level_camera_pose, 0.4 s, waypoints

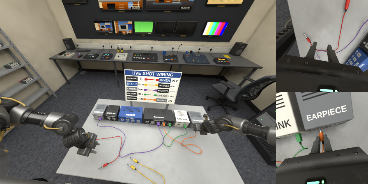R 475 734 357, 5 93 36, 99 -1 -10, 13. L -272 668 200, 16 98 7, 18 -10 98, 35. Base. Camera 799, 0 67 74, 100 0 0
R619684339505593536599499490013 L432667300516598507518490598035 B500500500

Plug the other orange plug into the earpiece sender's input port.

R619684344504593537600500490000
